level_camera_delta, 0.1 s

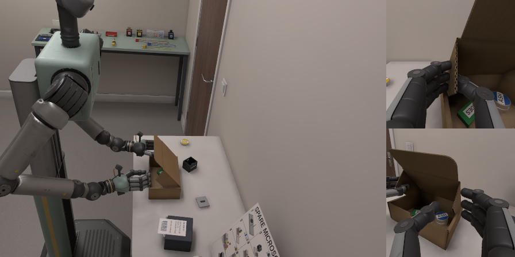R -96 999 1011, 87 -1 49, 48 -21 -85, 36, tips 0 -28 145, 23 26 147, 0 26 146, -23 26 147. L -38 1038 1243, 100 -1 -7, -7 -1 -100, 0, tips 0 8 145, 23 -6 145, 0 -7 146, -23 -9 146. Base. Camera 1158, 7 58 81, 99 -12 0

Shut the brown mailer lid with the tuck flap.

R489479502486490493499t500501500i500501500m500501500r500500500 L500502499501501501501t500478487i500517492m500513494r500506498 B500500500
